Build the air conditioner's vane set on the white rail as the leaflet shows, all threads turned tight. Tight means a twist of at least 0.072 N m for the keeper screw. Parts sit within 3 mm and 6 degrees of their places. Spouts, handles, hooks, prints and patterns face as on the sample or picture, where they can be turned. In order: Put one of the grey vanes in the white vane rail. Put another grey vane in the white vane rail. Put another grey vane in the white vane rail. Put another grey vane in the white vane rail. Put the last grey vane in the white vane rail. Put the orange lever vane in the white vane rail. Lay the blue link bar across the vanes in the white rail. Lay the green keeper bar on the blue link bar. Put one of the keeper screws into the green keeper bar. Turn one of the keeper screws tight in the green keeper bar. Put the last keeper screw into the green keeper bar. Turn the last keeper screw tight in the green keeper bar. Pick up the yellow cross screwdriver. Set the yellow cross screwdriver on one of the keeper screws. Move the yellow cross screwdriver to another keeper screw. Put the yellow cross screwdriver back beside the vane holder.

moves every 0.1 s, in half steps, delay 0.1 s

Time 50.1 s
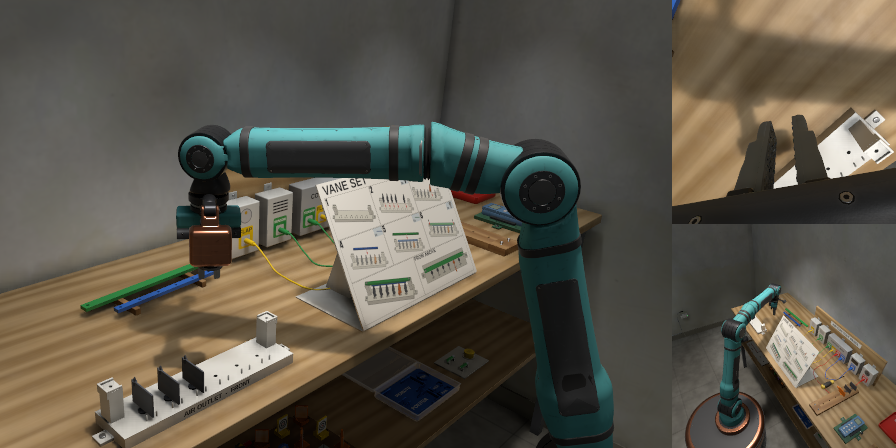C521 R447636521500600499599500516016

R539496662502548500500
R552496658502544500500
R565496656502540500500
R574498651502536500504
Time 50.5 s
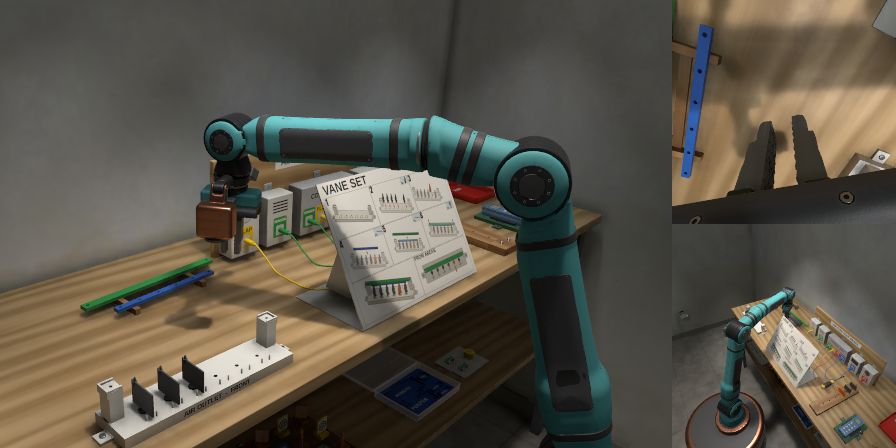C521 R454636551500600499599500486016

R585498646502532500500
R593498639502528500500
R602498634502524499500
R607498629502520499500
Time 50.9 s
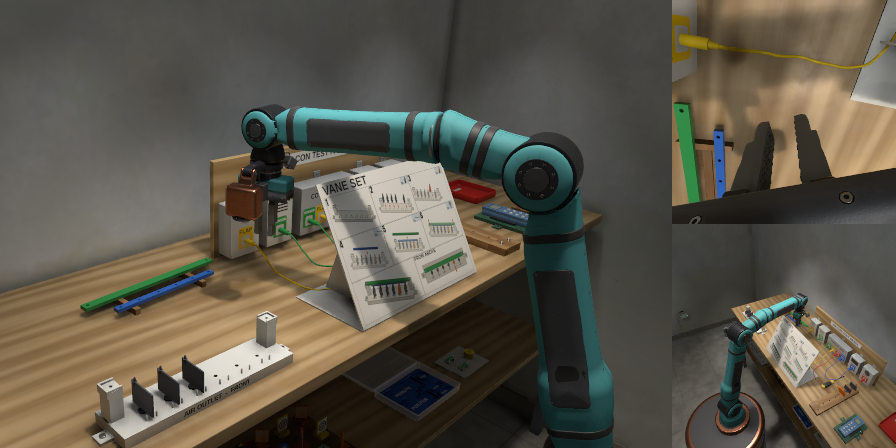C521 R469636577500600499594500467020

R612498625502518499500
R618498621502516499500
R621498617502514499500
R623498617502514499500
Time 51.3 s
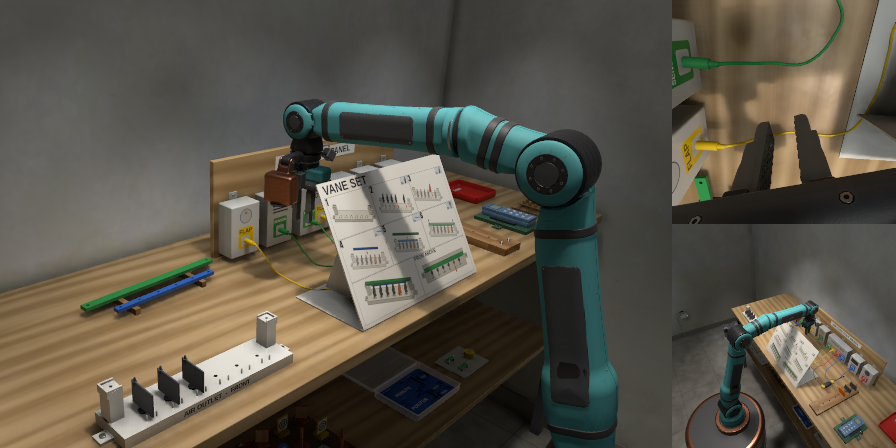C521 R489636599500600500590500457020

R624498615502512499500
R624498616502512499500
R623498615502512499500
R623498614502512499500
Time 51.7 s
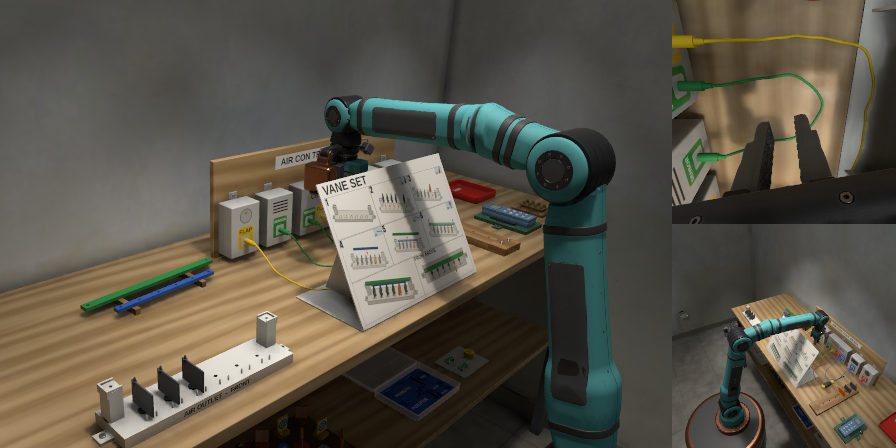C521 R511636620500600500586500449020

R623498615502512499500
R622498615502512499500
R623498615502512499500
R622498615502512499500
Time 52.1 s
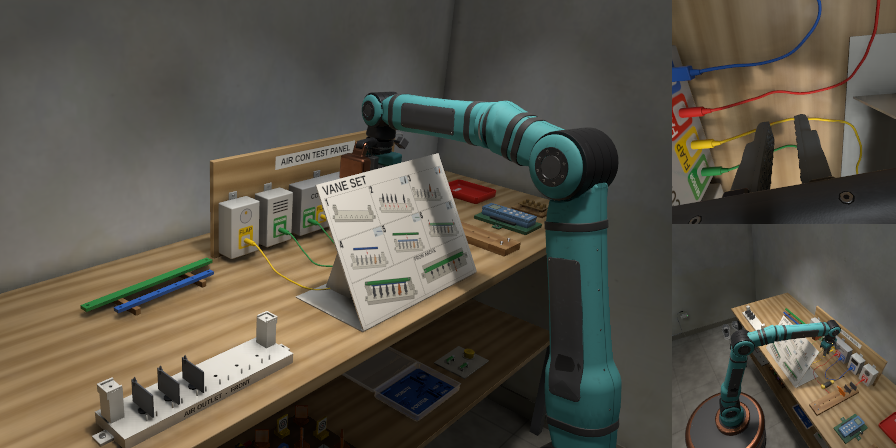C521 R532636641499600500582500443020

R623498614502512499500
R622500614502512499500
R621502614502512499500
R619506612500512497500
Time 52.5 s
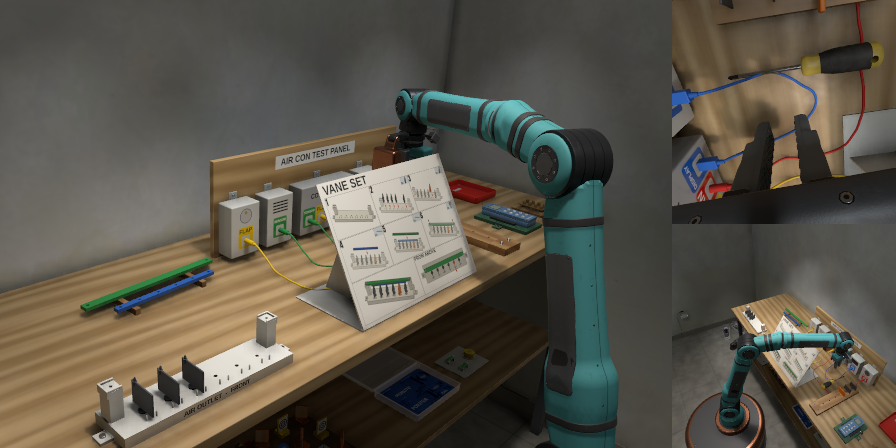C521 R554636662499600500577500436020

R607514603502512499500
R592524587502510499500
R562530560
R534530534
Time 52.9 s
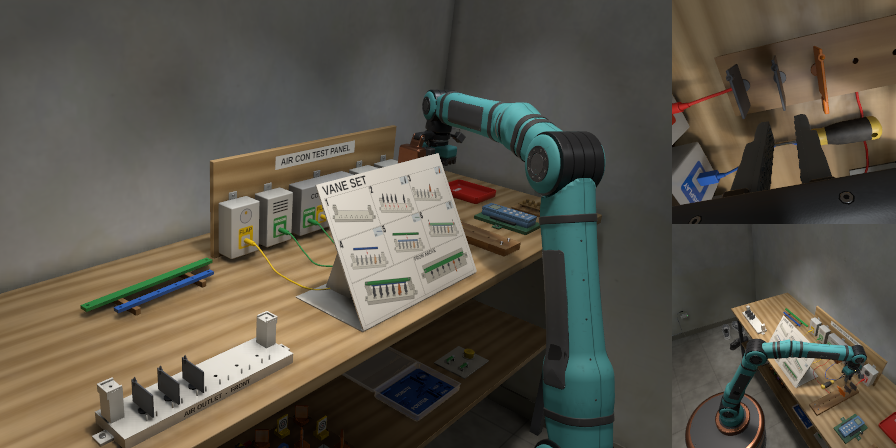C521 R573639680499600500572500431020

R512522513
hold
hold
R500496497500502500500
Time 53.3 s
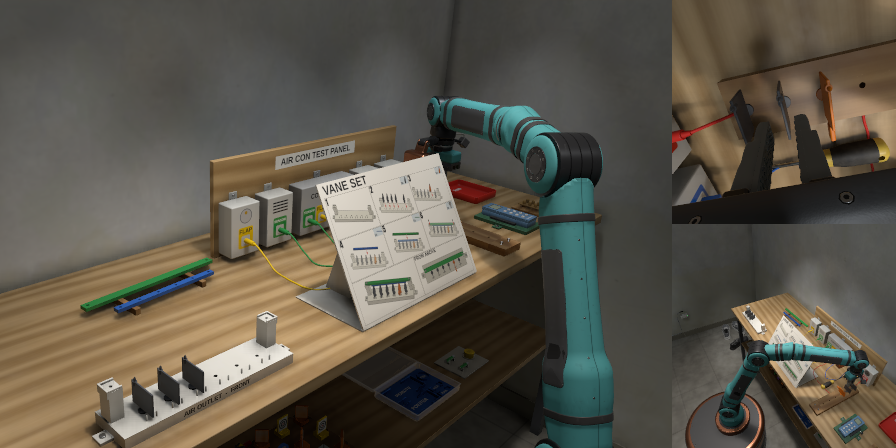C521 R576643683500600500572500431020

hold
hold
R500512497
R499530496
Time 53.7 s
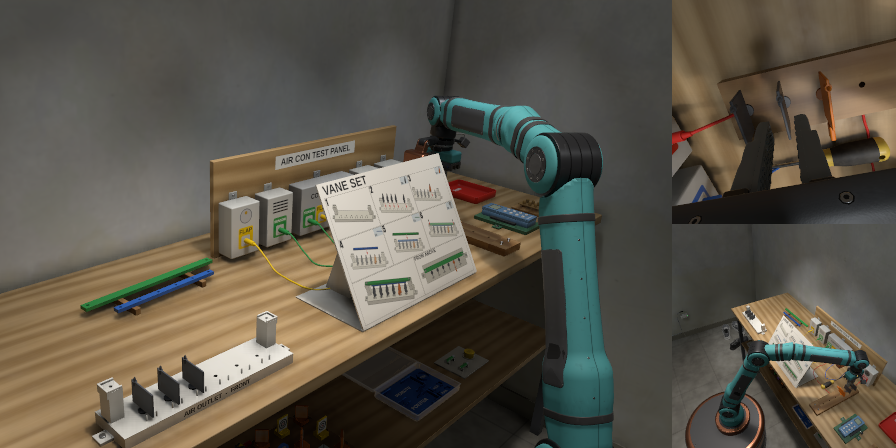C521 R576643683500600500572500430020

R497548497
R497556497
R499550496
R500534497
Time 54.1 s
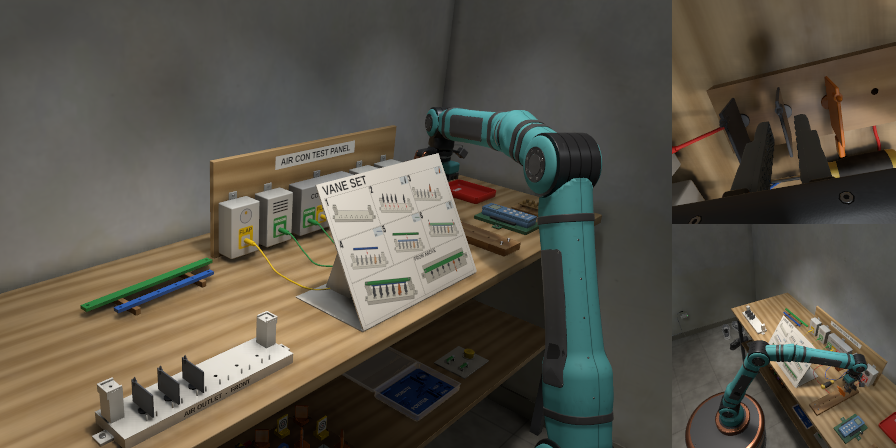C521 R576652683500600500572500430020

R500516497
hold
hold
R500496497500500500480
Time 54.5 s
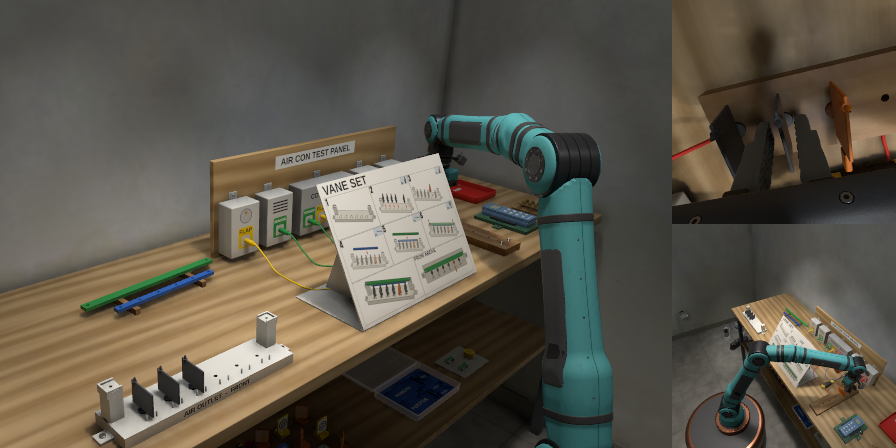C521 R576656683500600500572500430020

hold
hold
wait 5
R499496496
R497496494
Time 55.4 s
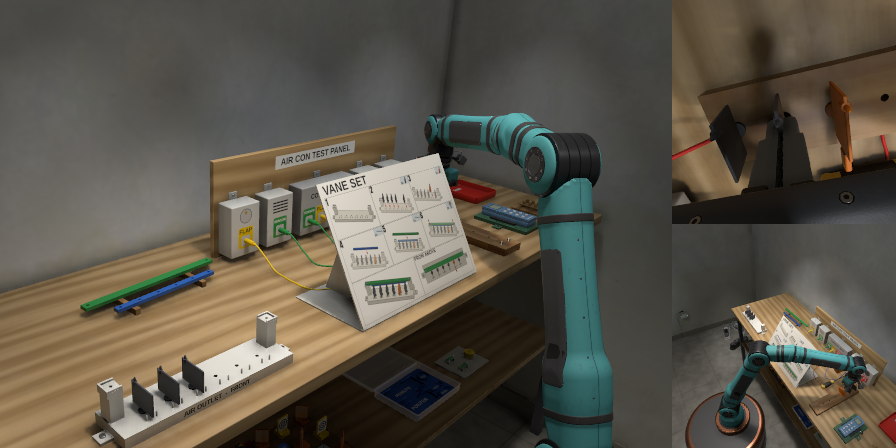C521 R576656683500600500572500430002

hold
hold
hold
R500482497
R500464497
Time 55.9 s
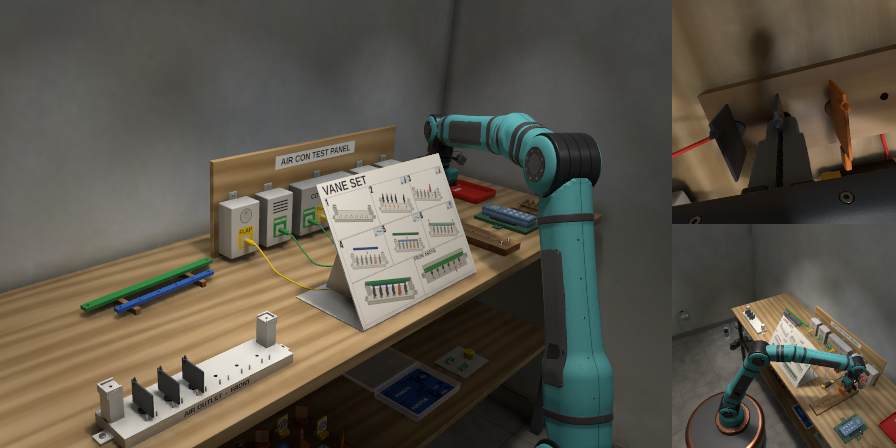C521 R575656683500600500572500430002

R499432496
R496410493
R483396477500498500500
R468398459500496500500
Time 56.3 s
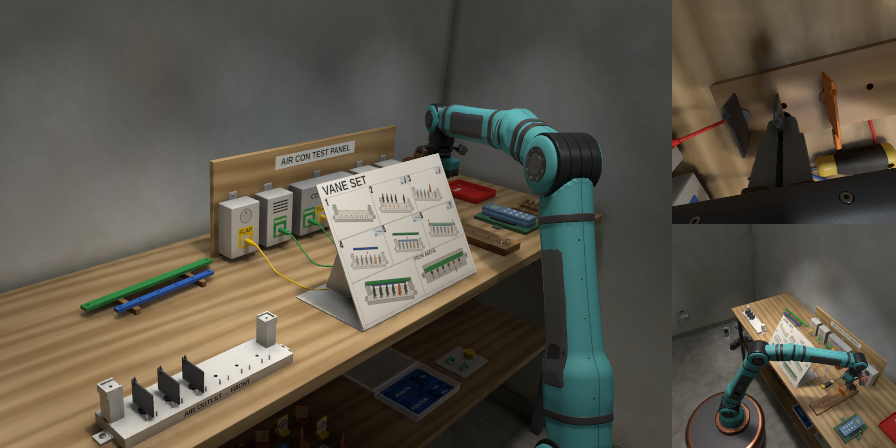C521 R575646682500600500572500430002

R440414427501492499500
R420434402501490499500
R405452383500488500500
R401462377499488501500
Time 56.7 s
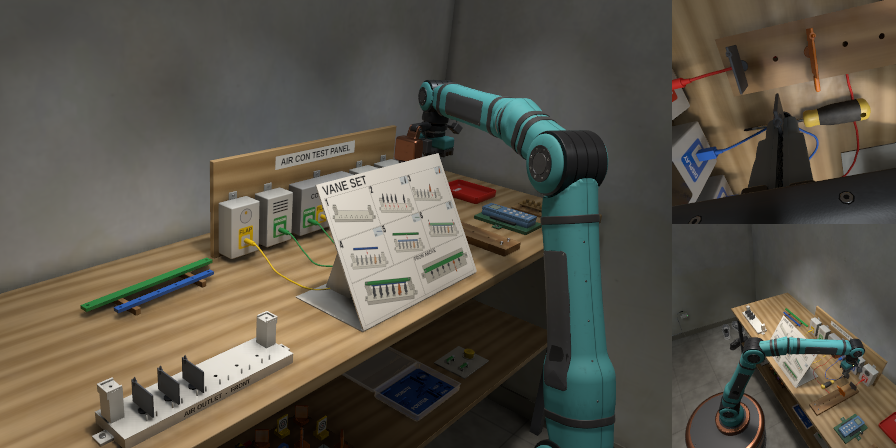C521 R566631672500600500574500433002

R400468375498486501500
R398468374498486501500
R398468374498486501500
R397468374498488501500
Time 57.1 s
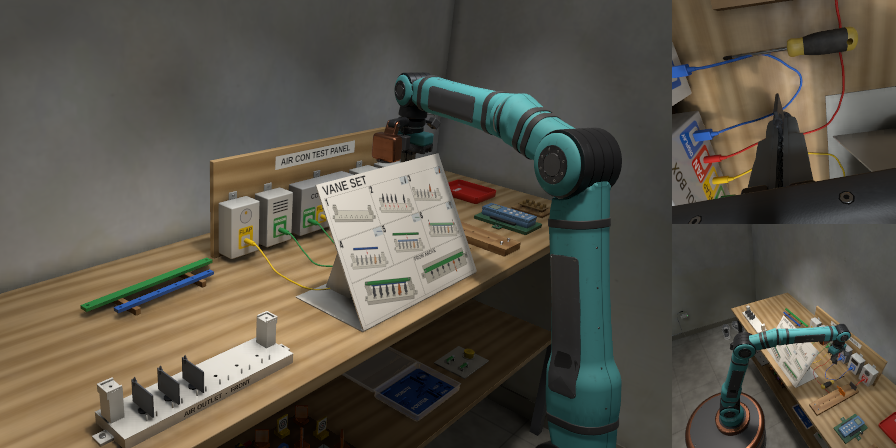C521 R548624650500600500580500440002

R397466375498488501500
R398466374500488500500
R398468373498486501500
R398468375499486503500
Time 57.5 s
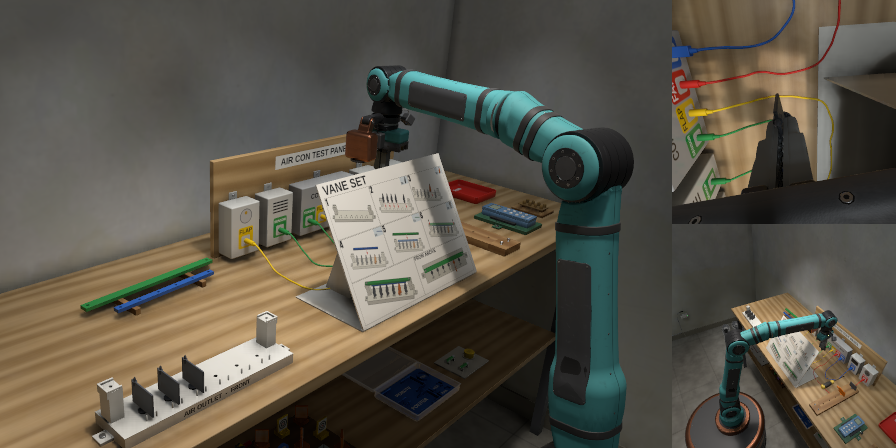C521 R529619628501600500584500446002

R399468377499486503500
R399468374498488501500
R398470374498486501500
R400472374498486501500
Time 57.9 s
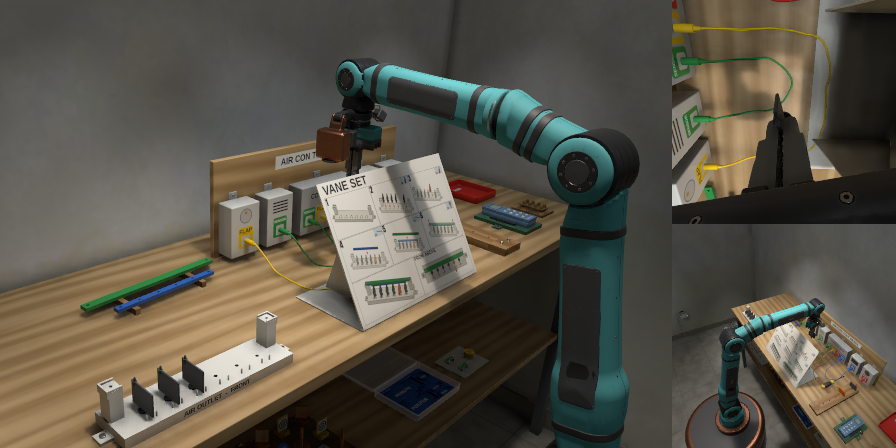C521 R511613605500600501588500453002

R402472372498484501500
R405476370498482501500
R407482366498478501500
R410488364498476501500
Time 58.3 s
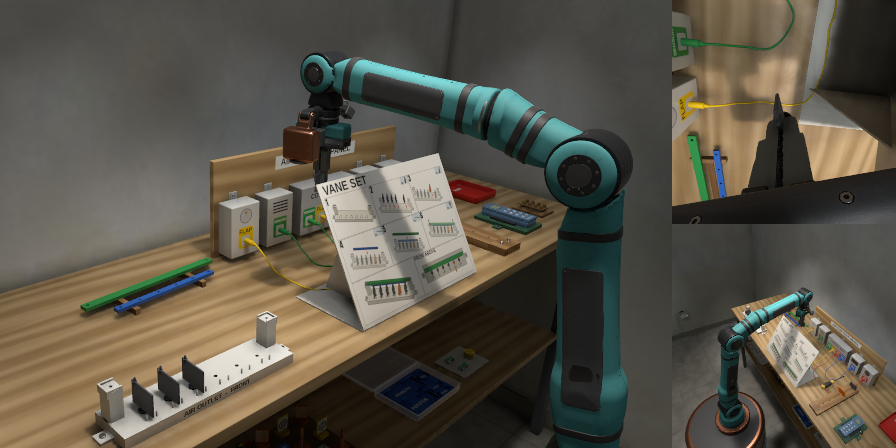C521 R493608582501600500592500462002

R414492361499472503500
R420498358499468503500
R428504354498464501500
R434512353498460500500
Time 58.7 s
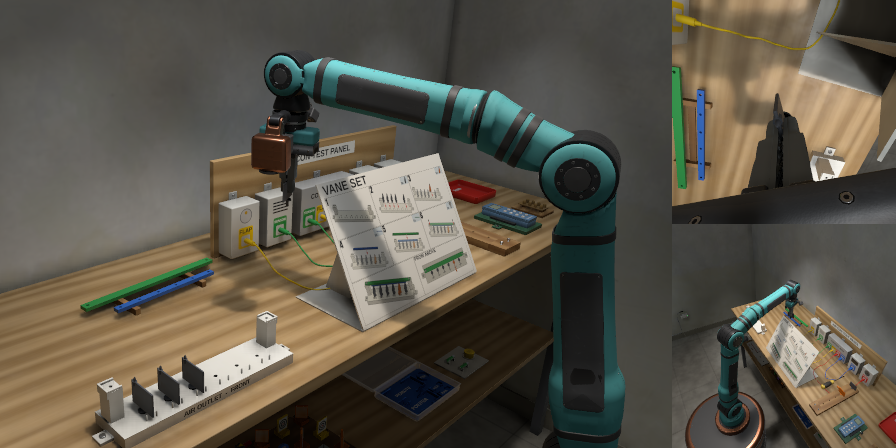C521 R477607558500600501598500478002

R441522352498456500500
R449530350498452500500
R459540349498448500500
R469550348498442502500
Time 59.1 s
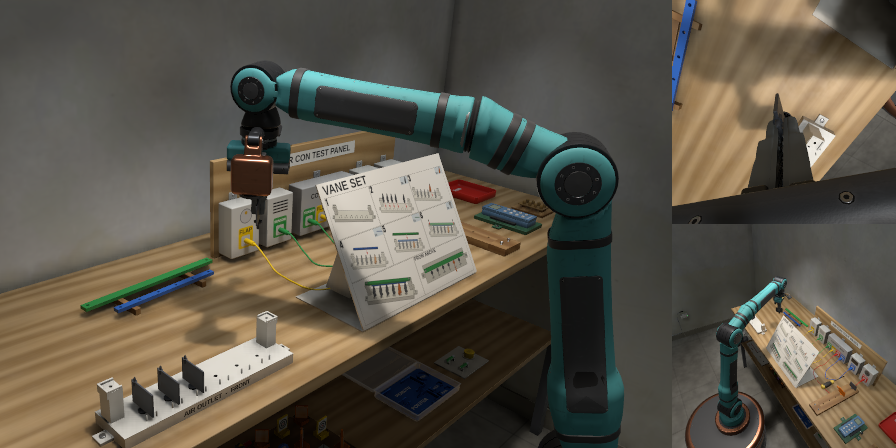C521 R466610531501600501600499504002

R477556348498440502500
R482558349498438502500
R484562350498438499500
R484566356498438499500
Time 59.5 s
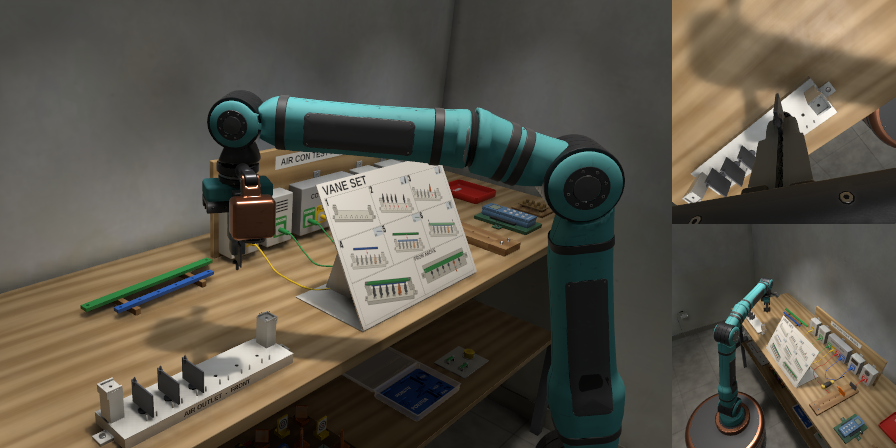C521 R461620504500600500592500540002

R486572373498446499500
R490578398499456502500
R493584432499470502500
R496586461499482501500
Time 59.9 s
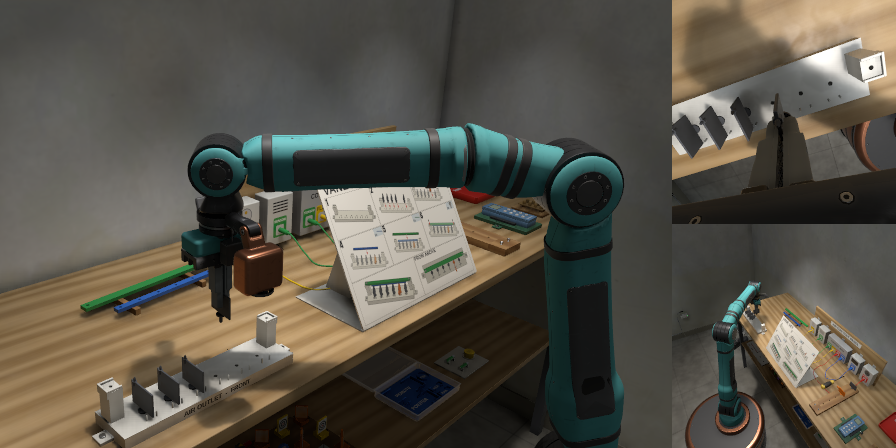C521 R458633480500600501573499568002

R497574483
R499554493
R500528497
hold
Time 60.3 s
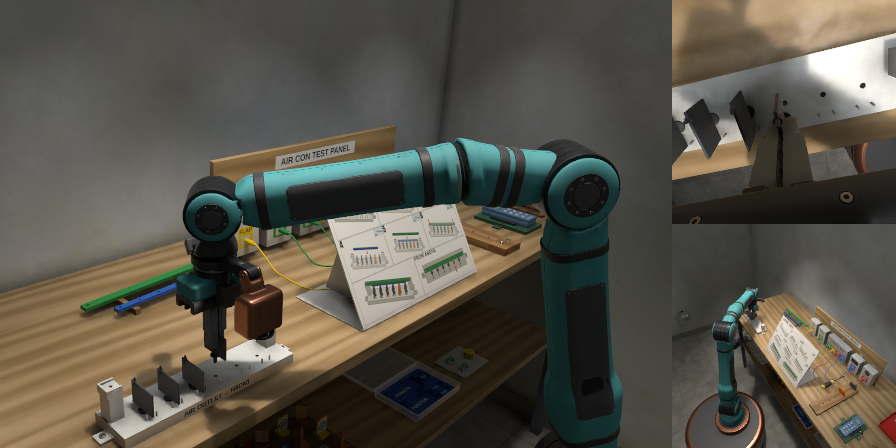C521 R457647475500600500568500574002

R503500500
hold
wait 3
R504496502
hold
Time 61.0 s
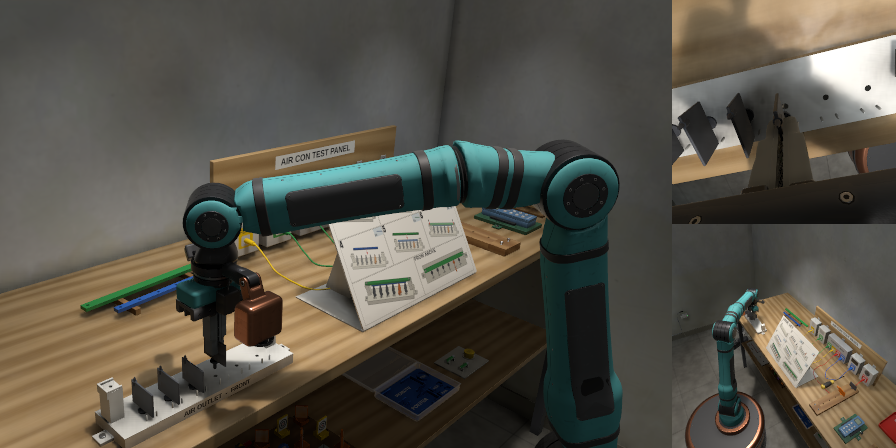C521 R457648475500600500568500574002

hold
hold
R503510500500498500500
R503520503
R503528503
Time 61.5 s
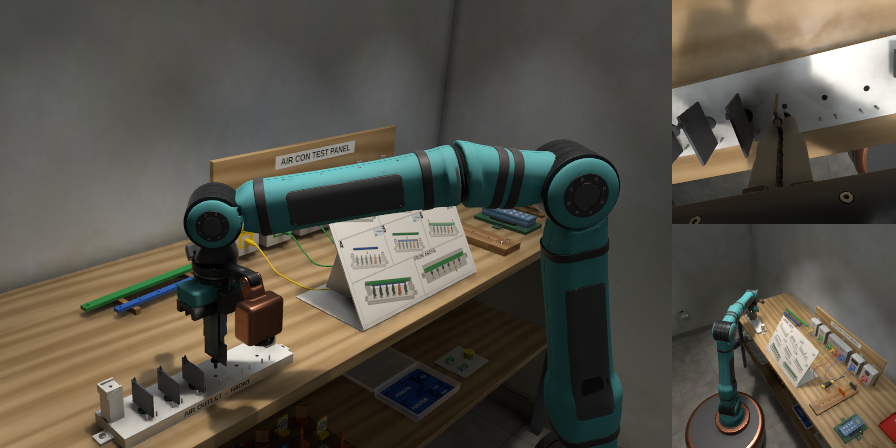C521 R457649475500600500567500574002

R501526501
R503522500
R503518500
R503510500
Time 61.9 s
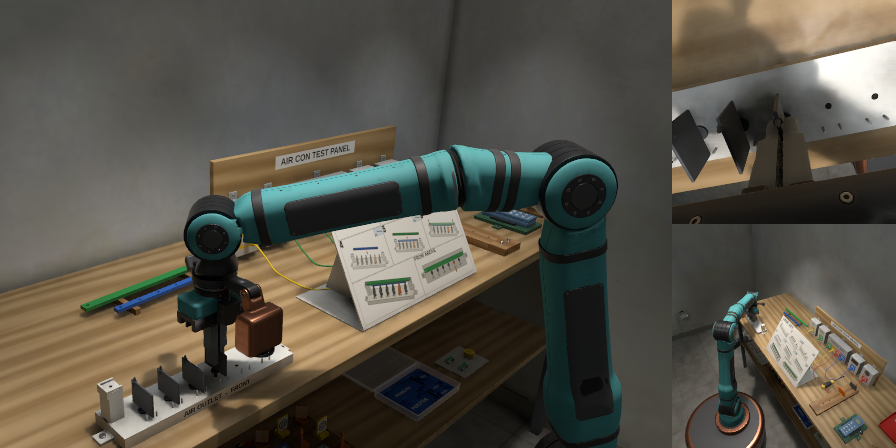C521 R457654476500600500567500574002

R503504500
hold
hold
hold
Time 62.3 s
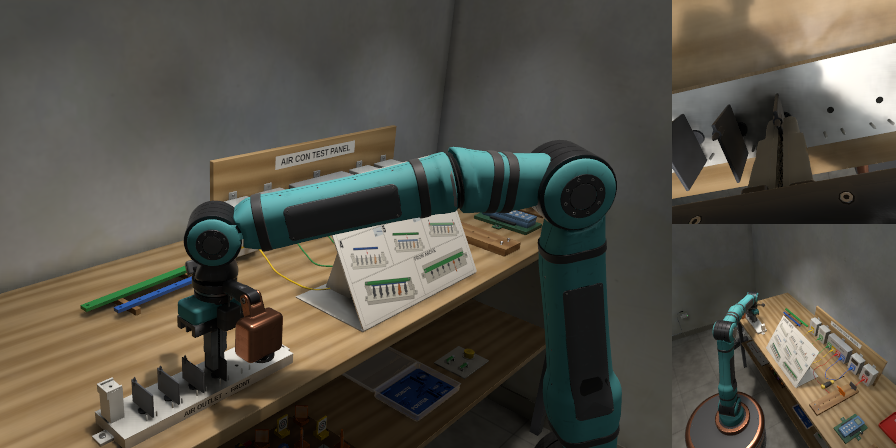C521 R457656476500600500567500574002

R503498500500500500514
hold
hold
R503496500
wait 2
R503482500
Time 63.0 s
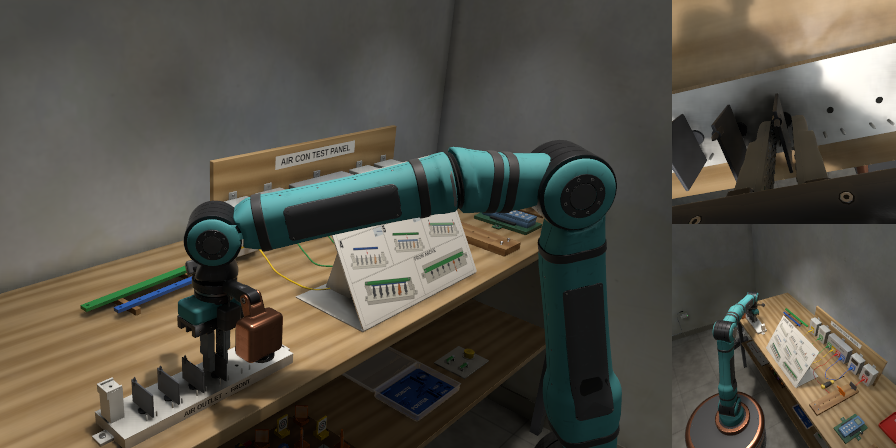C521 R457656476500600500567500574016

R503464500
R503432503
R502410509500504500500
R504396531500514500500
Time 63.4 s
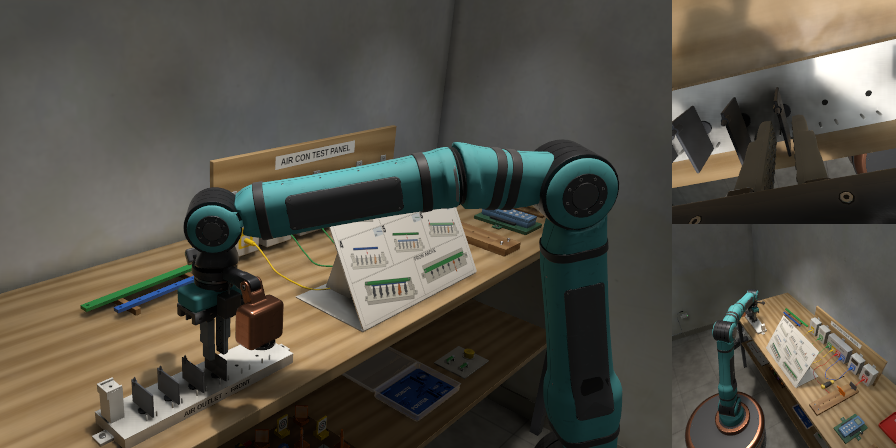C521 R457648476500600500567500574016

R508398560500526500500
R510410598500540500500
R513424626500552500500
R514432645500558500500
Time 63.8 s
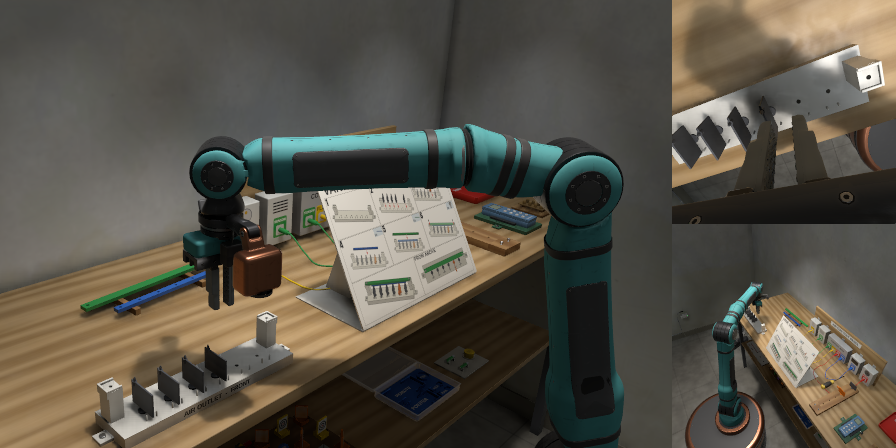C521 R458631488500600500579500561016

R515434650502562501500
R518436651502562501500
R521440650502560501500
R527446652502558501500
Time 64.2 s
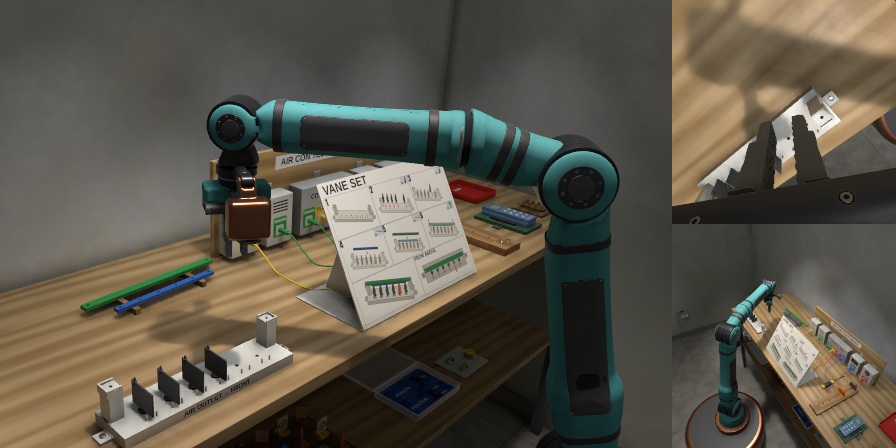C521 R461620515500600499596500527016

R535454652502554500500
R545464654502550498500
R552472651502544500500
R562482650502540500500
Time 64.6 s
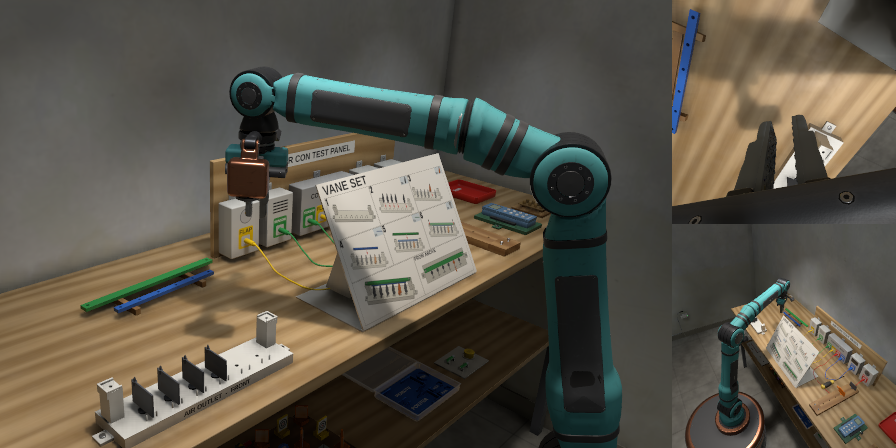C521 R467612543500600499600500494016

R568488648502536500504
R576494646502532500500
R580502642502528500500
R586508641502526499500
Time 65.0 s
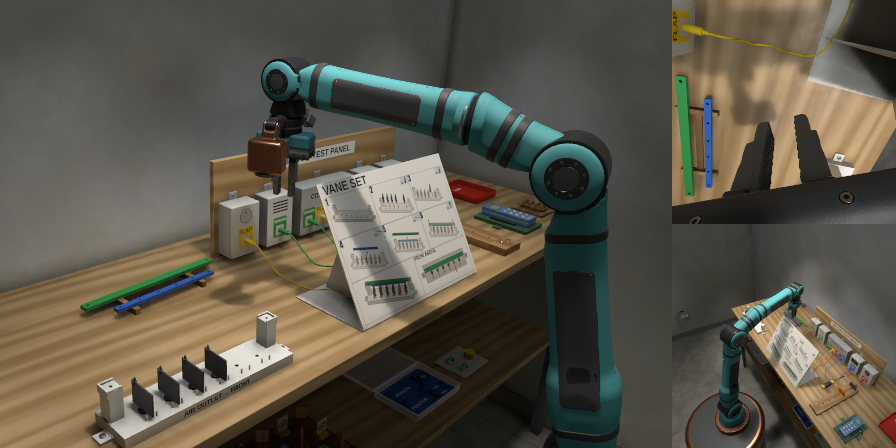C521 R479611569500600499596500472020

R588514638502522499500
R591520635502520499500
R594524632502516499500
R598526629502514499500
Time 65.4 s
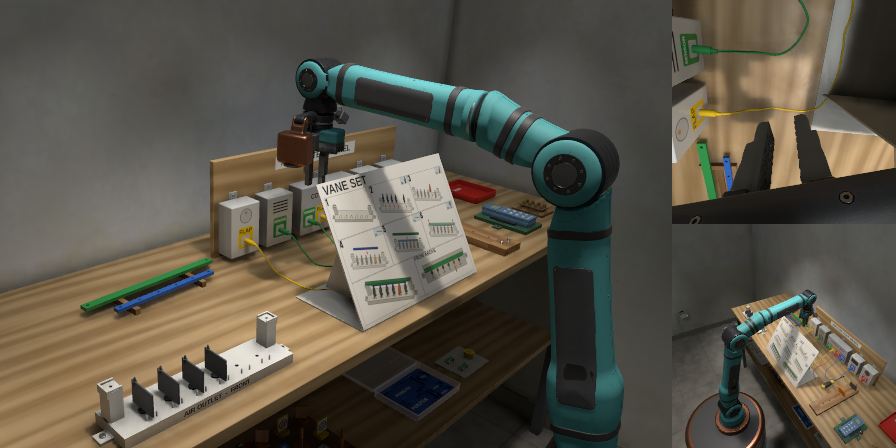C521 R494613594500600499591500458020

R598528628502512499500
R599530627502512499500
R598530627502512499500
R599530626502514499500
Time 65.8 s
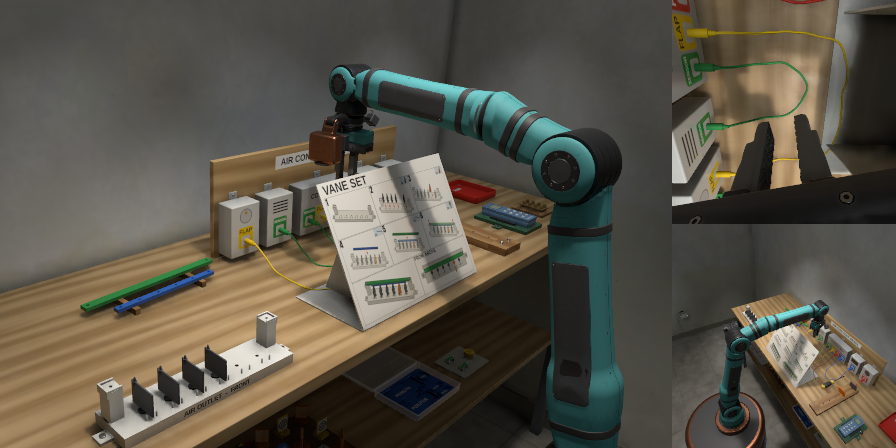C521 R512618617500600499587500451020

R599530628502512499500
R598532627502512499500
R598530627502512499500
R597530628502512499500
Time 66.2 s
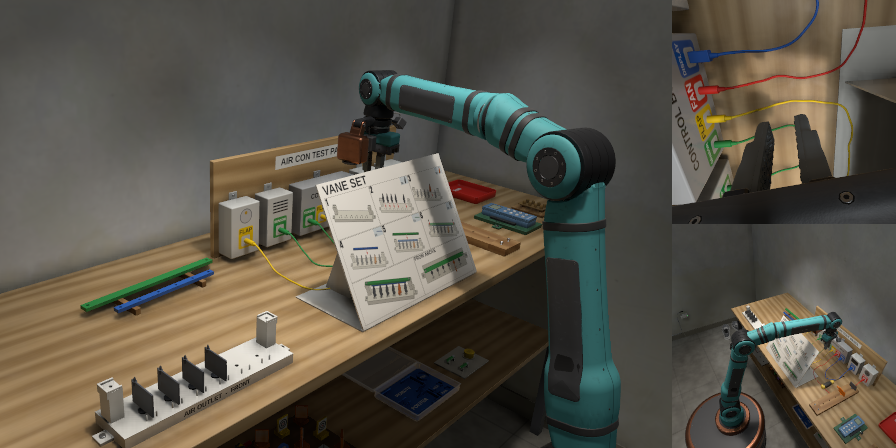C521 R529624640499600499583500444020

R598530627502512499500
R597530627502512499500
R598530627502512499500
R596534625502512499500
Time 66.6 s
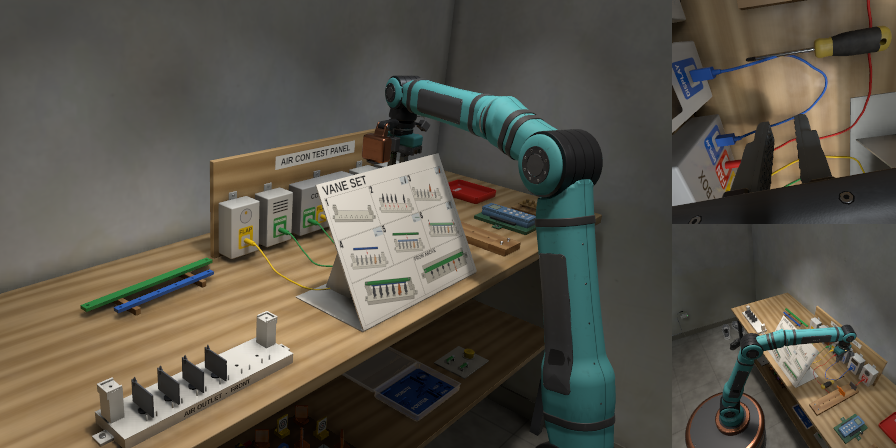C521 R547629663499600499578500437020

R593538623502512499500
R582542609502512499500
R567548590501510499500
R544546560
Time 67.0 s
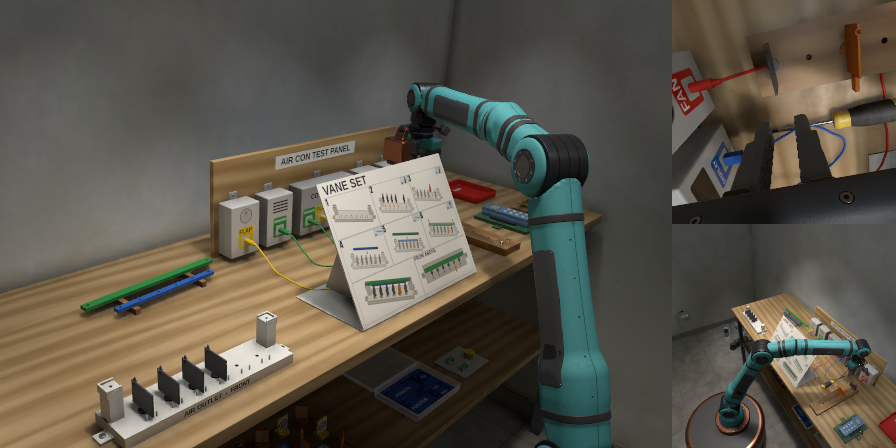C521 R563636685499600499573500431020

R523540533
R508522511
hold
hold
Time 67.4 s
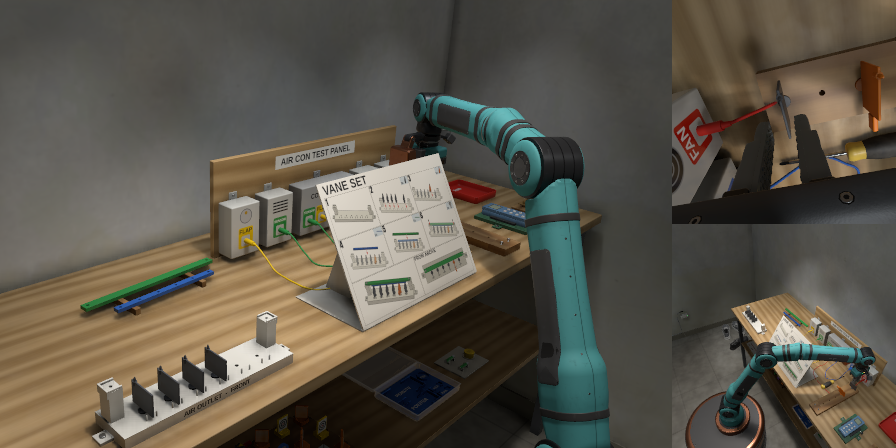C521 R567643691500600500572500430020

hold
R499498499
hold
R497498497
R496498496
hold
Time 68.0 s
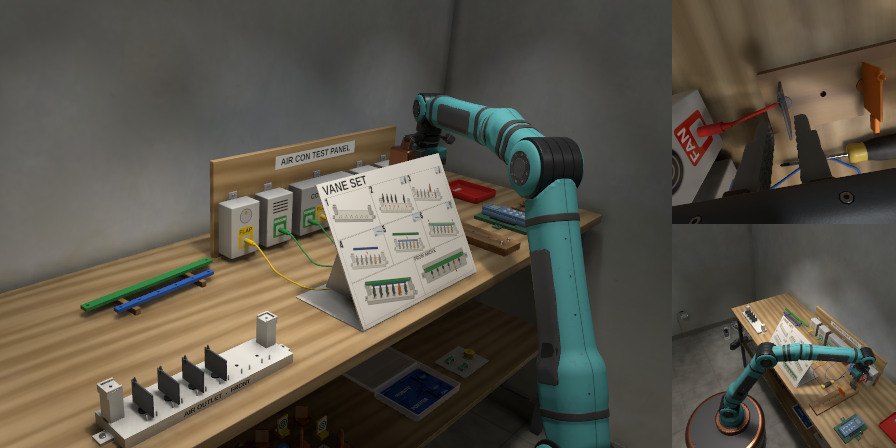C521 R567643691500600500572500430020

hold
hold
R500512494
R500528494
R500548494500498500500
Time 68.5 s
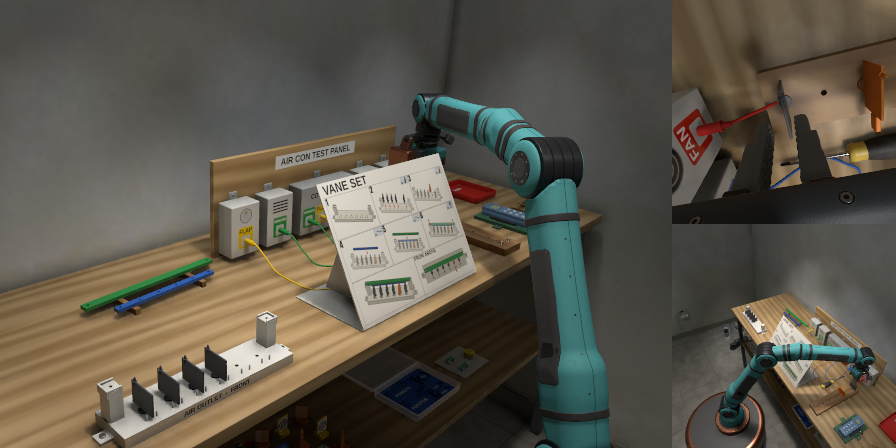C521 R567644691500600500572500430020

R499556496
R500548497
R500534497
R500516497
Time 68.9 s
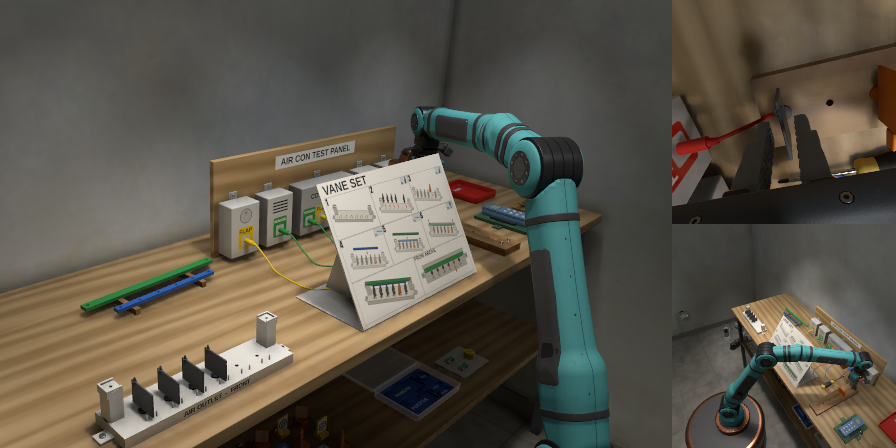C521 R567653691500600500572500431020

hold
hold
R500496497500500500480
hold
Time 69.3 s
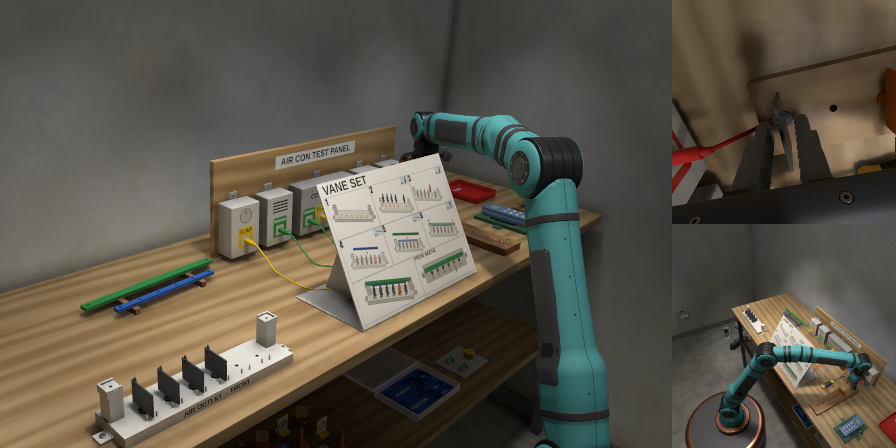C521 R567656691500600500572500431020

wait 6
R500496497
hold
hold
R500480497
R500462497
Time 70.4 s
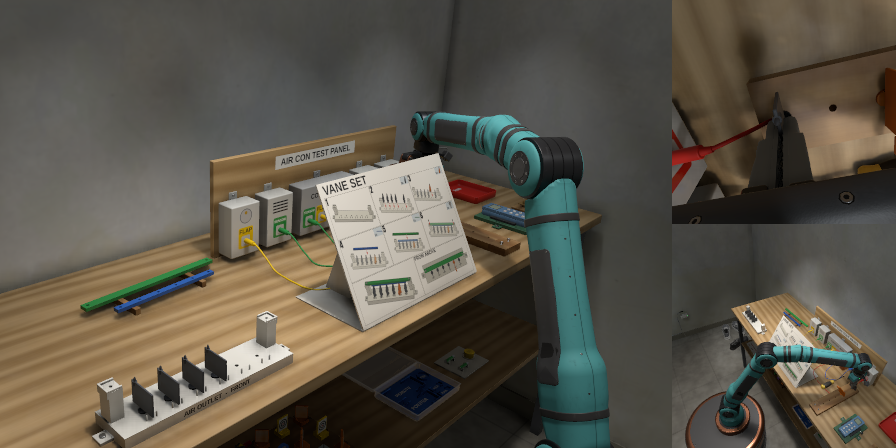C521 R567656691500600500572500431002

R500432494
R497412491
R486396477500498500500
R471398458500496500500
